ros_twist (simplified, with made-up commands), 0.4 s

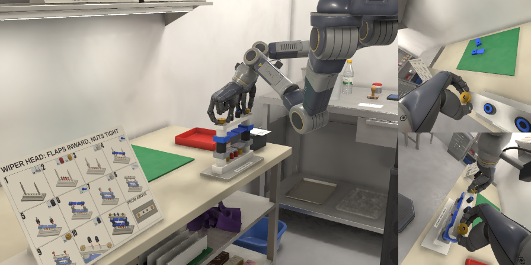R 521 -145 1088, 0 -1 -100, 8 100 -1, 27, tips 15 26 124, 24 68 125, 5 68 126, -10 43 56, -22 42 51. L 520 35 1088, 1 0 -100, -67 -74 0, 27, tips 14 -25 124, 24 -67 125, 5 -67 125, -10 -42 56, -22 -42 51. Base. Camera -317 1422 1509, 54 -80 -28, -83 -56 0

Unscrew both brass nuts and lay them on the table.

right_twist: {linear: {x: 0.000, y: -0.001, z: 0.001}, angular: {x: -0.01, y: -0.01, z: -1.53}}
right_gripper: {position: 0.031}
right_thumb: {thumb_x: 0.000, thumb_y: 0.000, thumb_z: 0.000}
right_index: {index_x: 0.000, index_y: 0.000, index_z: 0.000}
right_middle: {middle_x: 0.000, middle_y: 0.002, middle_z: 0.000}
right_ring: {ring_x: 0.001, ring_y: 0.000, ring_z: 0.006}
right_little: {little_x: 0.000, little_y: 0.000, little_z: 0.004}
left_twist: {linear: {x: -0.001, y: 0.001, z: 0.002}, angular: {x: 0.01, y: 0.00, z: -1.53}}
left_gripper: {position: 0.030}
left_thumb: {thumb_x: 0.000, thumb_y: 0.000, thumb_z: 0.000}
left_index: {index_x: 0.000, index_y: 0.000, index_z: 0.000}
left_middle: {middle_x: 0.000, middle_y: 0.000, middle_z: 0.000}
left_ring: {ring_x: 0.000, ring_y: 0.000, ring_z: 0.000}
left_little: {little_x: 0.000, little_y: 0.000, little_z: 0.000}
cmd_vel: {linear: {x: 0.000, y: 0.000}, angular: {z: 0.000}}
